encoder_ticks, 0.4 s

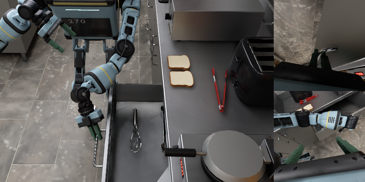R joints 94 33 -38 132 -94 84 15, 405 -41 1056, 19 72 -66, 96 -29 -4, 110. L joints 99 -2 -74 41 23 -75 41, 746 108 783, 56 36 -75, -1 90 43, 12. Torso joints 364. Camera 1447 268 1824, -69 1 -72, 0 100 1
3115,2429,1615,3546,975,3004,2215,110,3172,2028,1206,2514,2307,1195,2518,12,364

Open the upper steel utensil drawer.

3114,2429,1615,3545,976,3004,2214,110,3182,1945,1238,2408,2313,1254,2532,32,364
